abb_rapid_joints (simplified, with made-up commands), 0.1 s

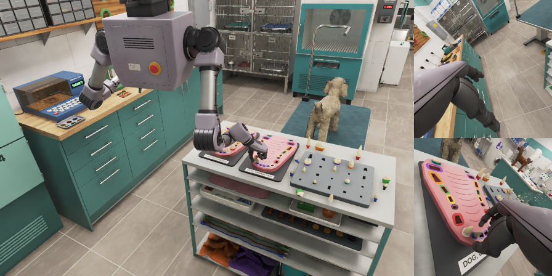R joints -35 6 100 -36 -51 83, 225 -385 62, 2 0 -100, 52 -86 1, 22, tips 16 19 124, 22 69 126, 5 43 72, -11 40 65, -27 38 58. L joints -6 35 124 25 -76 19, 445 380 298, 0 0 -100, -100 0 0, 96, tips 15 12 123, 26 -105 124, 5 -106 125, -16 -106 122, -40 -102 103. Torso joints 702. Base. Camera -958 -610 922, 79 33 -52, 36 -93 -5
T_ROB_R: MoveAbsJ [-34.9,6.1,99.6,-36.5,-51.3,83.5], v10, fine, tool0;
T_ROB_R: g_MoveTo 21.8;
T_ROB_R: Set_thumb [15.5,19.2,123.7];
T_ROB_R: Set_index [22.5,69.2,125.6];
T_ROB_R: Set_middle [5.0,42.9,72.4];
T_ROB_R: Set_ring [-11.3,40.1,64.6];
T_ROB_R: Set_little [-27.1,37.9,58.1];
T_ROB_L: MoveAbsJ [-6.4,35.0,123.8,25.4,-76.1,19.2], v10, fine, tool0;
T_ROB_L: g_MoveTo 96.0;
T_ROB_L: Set_thumb [15.0,12.0,123.1];
T_ROB_L: Set_index [25.9,-105.4,124.4];
T_ROB_L: Set_middle [5.0,-106.2,125.3];
T_ROB_L: Set_ring [-16.1,-106.3,121.7];
T_ROB_L: Set_little [-39.7,-102.0,103.2];
Set_torso [702.4];
Set_base [0.0,0.0,0.0];

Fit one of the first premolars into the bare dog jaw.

T_ROB_R: MoveAbsJ [-36.3,10.3,103.8,-32.3,-56.6,86.0], v200, fine, tool0;
T_ROB_R: g_MoveTo 17.9;
T_ROB_R: Set_thumb [14.8,23.2,124.0];
T_ROB_R: Set_index [22.7,69.6,125.7];
T_ROB_R: Set_middle [5.0,43.1,73.7];
T_ROB_R: Set_ring [-11.6,40.4,64.9];
T_ROB_R: Set_little [-27.2,38.0,59.4];
T_ROB_L: MoveAbsJ [-6.4,34.9,123.8,25.3,-76.2,19.2], v10, fine, tool0;
